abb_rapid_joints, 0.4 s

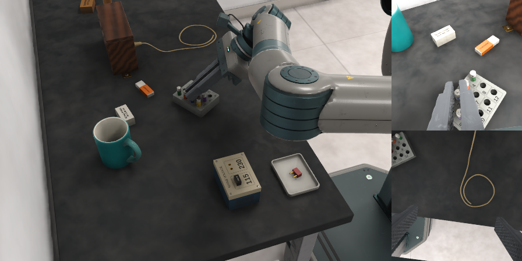R joints -6 124 15 114 123 -83 28, 441 -460 239, 0 0 -100, 0 -100 0, 128. L joints 96 -11 -102 103 48 -88 107, 562 -232 56, 69 -16 -71, -22 -97 0, 10. Torso joints 570. Camera 766 568 811, -17 -66 -74, -96 29 -4
T_ROB_R: MoveAbsJ [-6.3,123.5,15.1,113.8,123.4,-83.0,28.0], vmax, fine, tool0;
T_ROB_R: g_MoveTo 128.0;
T_ROB_L: MoveAbsJ [95.5,-11.3,-101.6,103.2,48.2,-88.0,107.1], vmax, fine, tool0;
T_ROB_L: g_MoveTo 9.6;
Set_torso [569.5];

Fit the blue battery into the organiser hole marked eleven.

T_ROB_L: MoveAbsJ [96.2,-11.3,-100.8,103.3,49.0,-88.3,106.7], vmax, fine, tool0;
T_ROB_L: g_MoveTo 7.5;
